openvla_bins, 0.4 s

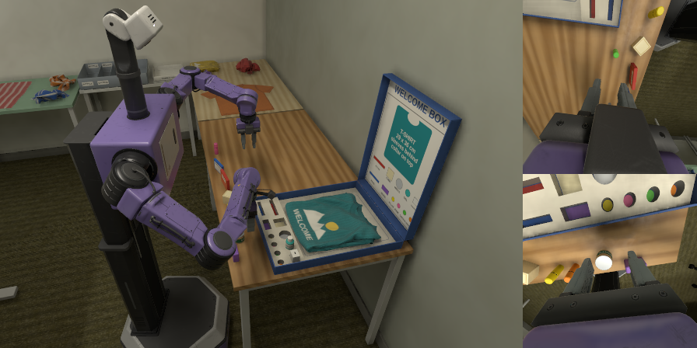R -48 184 1334, 1 80 60, 24 58 -78, 63. L -55 -126 1507, 0 80 60, -99 10 -13, 33. Base. Camera 1056, 0 -80 -59

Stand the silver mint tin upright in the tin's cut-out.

103 140 146 128 128 128 170 128 128 128 128 128 128 91 128 128 128
